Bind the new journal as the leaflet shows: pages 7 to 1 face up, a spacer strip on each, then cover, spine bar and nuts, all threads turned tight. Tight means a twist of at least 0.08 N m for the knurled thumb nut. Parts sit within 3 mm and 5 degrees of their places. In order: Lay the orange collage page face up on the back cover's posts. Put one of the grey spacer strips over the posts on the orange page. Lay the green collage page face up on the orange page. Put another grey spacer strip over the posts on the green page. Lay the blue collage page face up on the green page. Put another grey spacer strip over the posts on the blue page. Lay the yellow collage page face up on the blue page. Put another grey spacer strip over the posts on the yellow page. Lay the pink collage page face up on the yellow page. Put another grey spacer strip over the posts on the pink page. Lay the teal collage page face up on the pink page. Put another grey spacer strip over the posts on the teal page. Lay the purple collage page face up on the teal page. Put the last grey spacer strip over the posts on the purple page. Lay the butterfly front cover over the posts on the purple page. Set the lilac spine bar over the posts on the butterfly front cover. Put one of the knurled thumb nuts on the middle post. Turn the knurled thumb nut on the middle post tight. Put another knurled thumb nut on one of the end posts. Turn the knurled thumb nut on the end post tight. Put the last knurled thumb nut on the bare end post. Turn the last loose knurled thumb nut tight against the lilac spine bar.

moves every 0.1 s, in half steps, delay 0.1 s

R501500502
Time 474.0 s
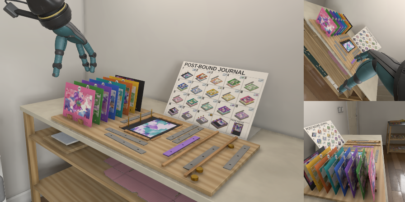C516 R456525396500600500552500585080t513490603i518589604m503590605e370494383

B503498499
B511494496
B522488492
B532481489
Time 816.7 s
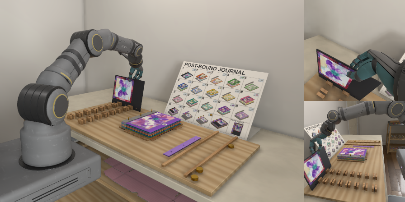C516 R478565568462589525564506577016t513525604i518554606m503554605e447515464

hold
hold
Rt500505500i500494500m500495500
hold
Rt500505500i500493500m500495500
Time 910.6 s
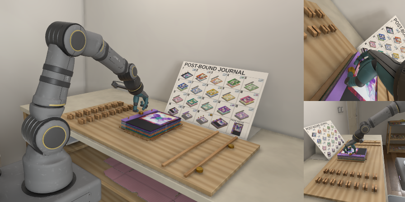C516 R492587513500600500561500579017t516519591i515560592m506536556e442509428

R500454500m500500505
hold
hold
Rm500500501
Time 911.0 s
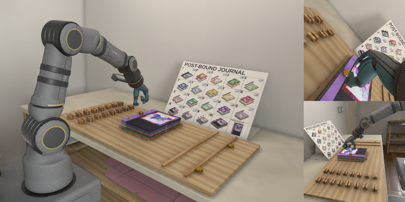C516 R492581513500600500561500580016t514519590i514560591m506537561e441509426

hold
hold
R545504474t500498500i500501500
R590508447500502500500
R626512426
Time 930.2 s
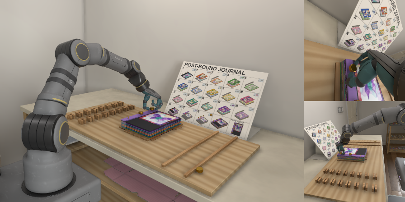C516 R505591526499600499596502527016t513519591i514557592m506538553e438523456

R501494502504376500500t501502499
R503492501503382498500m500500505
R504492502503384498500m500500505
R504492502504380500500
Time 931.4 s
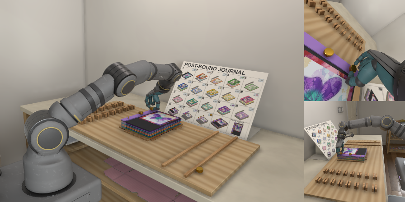C516 R505590527501600500434500575014t514521590i514558592m506537562e476540447

R501500497
hold
hold
hold
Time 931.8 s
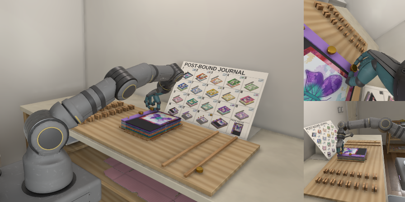C516 R505590527500600500430500571014t514521590i514558592m506537562e477543449

R500498500501502502500t500505500i500494499
R500498500501506502500
R500498500501510502500
R501498497500518500500t500499500i500499500
R502498499500548500500t500505497i501493496m500500499
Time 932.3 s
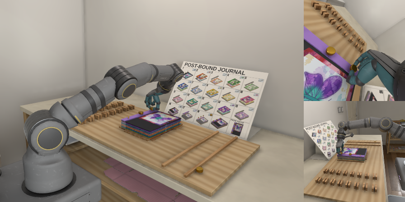C516 R505590527500600500432500574009t514524591i515554592m506537562e477542448

R502498499498584501500t502513494i503486492m500500497
R501498497498616501500t502516493i503484491
R502500496500634500500t502517491i503484490m500500497
R501500494500636500500m500500497
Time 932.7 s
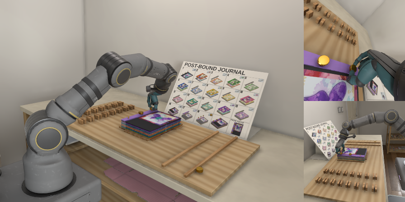C516 R505590527500600499471501596008t513524590i517553591m506537559e473531441

R501500494502632499500t504518491i501483490
R501500494502624499500t505517492i501483491m500500497
R501500494502616499500t505516492i501484491
R501502494500614500500t504515493i501484492m500500498
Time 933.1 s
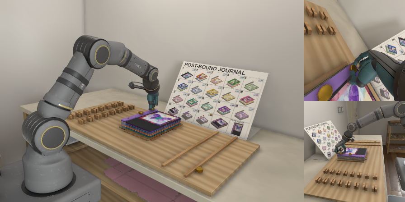C516 R505590527499600499542501591007t513525590i517553592m506537556e457519440

R500502496500614500500t504514493i501485492m500500498
R500500496499622498500t503513494i500486493
R498500497499630498500m500501498
R501500497498640497500t503512494
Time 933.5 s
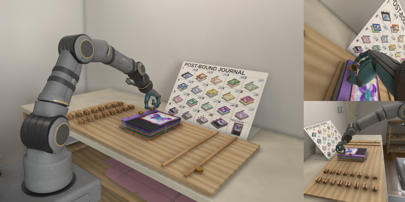C516 R505590526497600500588502547008t515525590i515553592m506537554e443518448

R500500496497644495500i503487494
R499500498497642495500i502488494
R497500499497634495500t500512495i502489495
R497500499498598497500t499511495i501490495
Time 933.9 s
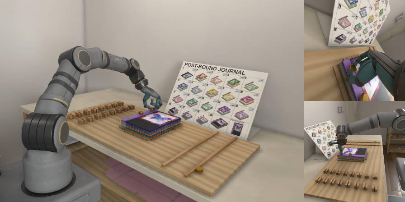C516 R505590526498600500596502472008t517524591i515552592m506538552e438530462

R499502498499558498500t500510495i502491495
R499502498i502492496
Rt501509496
Ri501493496
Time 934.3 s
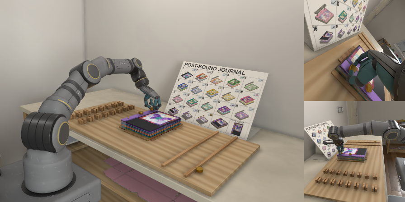C516 R505590526500600501581500441009t516524591i516552592m506538552e444543470

Rt500508496
hold
R501500497500498500500t500505498i500495498
R501500497500492500500t500501500i500499500
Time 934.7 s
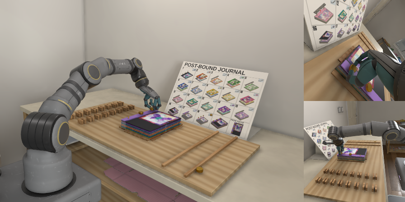C516 R504590526500600500581500441009t516524590i515553592m506538552e444543470

R501500497500474500500t500499500i501501500
R502502499500444500500t500498500i501502500
R502502499500412500500t499497500i500502500
R502500499500382500500t499497500i500503500
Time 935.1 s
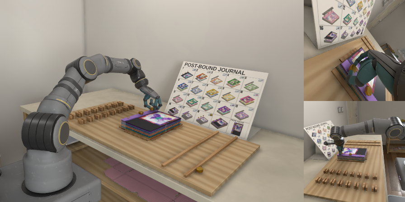C516 R505590526500600500590500456011t516522591i516554592m506538552e441539469

R501500497500364500500t499497500
R499498498500356500500
R498498501502358499500t499500500i499502500m500499503
R498496501502366499500t499502500m500499505
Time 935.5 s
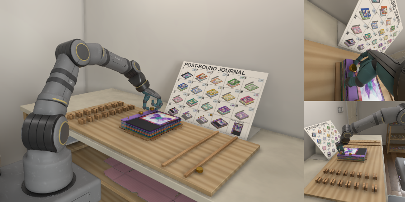C516 R505591526498600499596502527016t515519591i515557592m506538553e438523456

R501496502503376498500
R504494502503382498500m500500505
R504492502504384500500m499500505
R504492502504380500500
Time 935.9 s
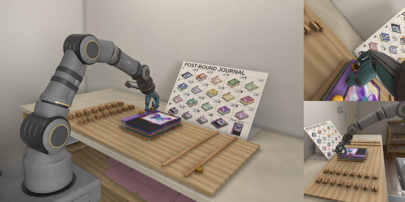C516 R504591526500600497557502582014t514521591i514558592m506537559e449517444

R502490503506374501500
R503490505505364504500m500500501
R503490505505360504500
R504492502505362504500
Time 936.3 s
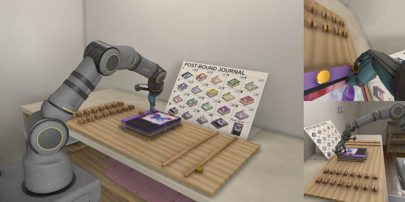C516 R504591527501600497491503600014t514521591i514558592m505537562e465523439

R503496498505374504500
R504498495504410502500
hold
hold
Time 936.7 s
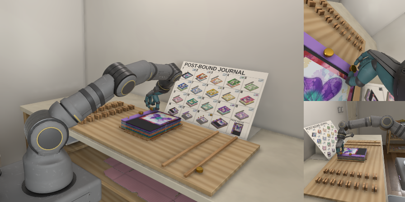C516 R504590527501600500434500575014t514521591i514558592m505537562e476540447

hold
hold
hold
R502500499498502501500t500505500i500495500
R502500499498504501500
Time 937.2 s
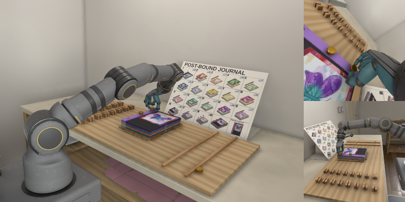C516 R505590527500600500430500571014t514521591i514558592m505537562e477543449

R502500499498508501500i500495500
R502498499500516500500t500498499i500499499
R500498500500548500500t501505497i502492496m500500499
R502498499500584500500t501514493i503485491m500500497
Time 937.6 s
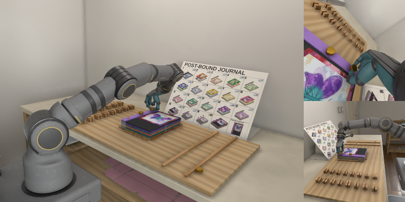C516 R505590527500600499433500574009t514524591i514555592m505537562e477542448

R501498497500616500500t502519490i504482489
R501498494500632500500i503484490m500500497
R501500494502636499500t503520490i504483490m500500497
R501500494502630499500t503519491i503483491
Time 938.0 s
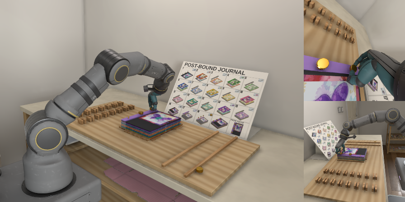C516 R505590527500600499471501596008t514524590i515552591m505537559e470527439

R501500494502624499500t504517491i503484491m500500497
R501500494502616499500t503516492i503484492
R501500494500614500500t503515492i503485492m500500498
R500500496500614500500t502514493i503486493m500500498
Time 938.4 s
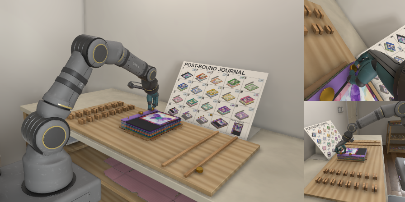C516 R505590527499600499548501587007t514525590i515553591m505537555e454518441

R501500497499622498500
R501500497498632497500t502513494m500501498
R499498498497640495500
R499498498498644494500
